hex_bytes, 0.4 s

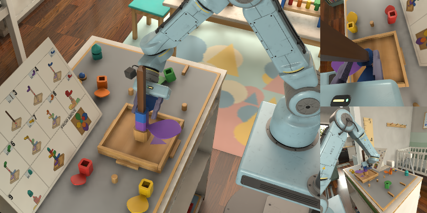R -56 905 882, -29 61 -74, -93 1 37, 49. Base. Camera 1036, 1 71 70, 100 -1 0

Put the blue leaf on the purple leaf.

7FA82E6F27F88237F252C800800800
